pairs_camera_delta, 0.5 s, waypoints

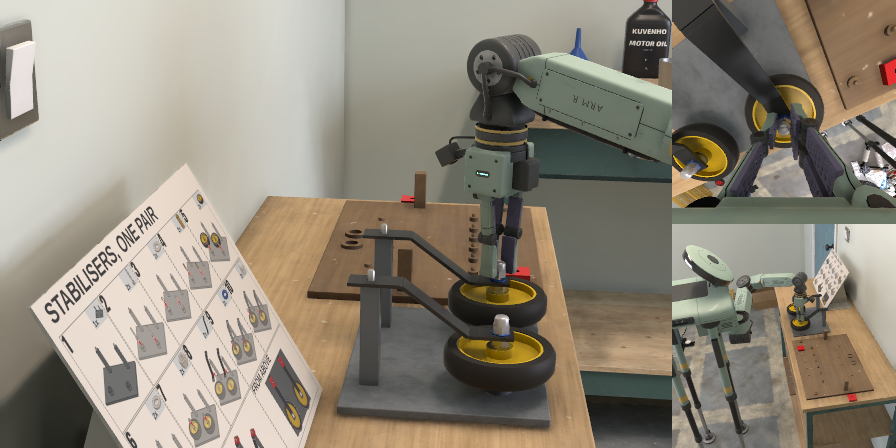R 199 45 1339, -1 95 30, 59 -24 77, 16. Base. Camera 551, 0 -95 -30

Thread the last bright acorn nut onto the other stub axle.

position x=+8 y=+1 z=+3 rotation rx=-0.4 ry=+61.5 rz=+19.5 grip=-8 | base forward=+0 left=+0 turn_left=+0.0
